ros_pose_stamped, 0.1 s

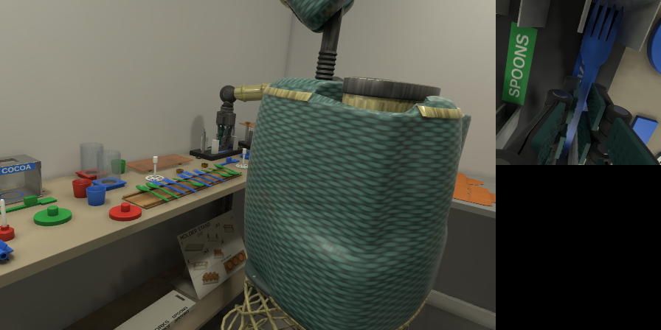R 816 -282 69, -2 5 -100, -96 -30 0, 11. Base. Camera -468 664 404, 73 -63 -26, -63 -77 10
pose: {position: {x: 0.8158, y: -0.2816, z: 0.0690}, orientation: {x: -0.805, y: 0.593, z: 0.022, w: 0.016}}
gripper: {position: 0.0112}
base: {forward: 0.0000, left: 0.0000, turn_left: 0.000}

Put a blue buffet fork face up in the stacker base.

pose: {position: {x: 0.8144, y: -0.2789, z: 0.0465}, orientation: {x: -0.805, y: 0.593, z: -0.013, w: -0.011}}
gripper: {position: 0.0072}
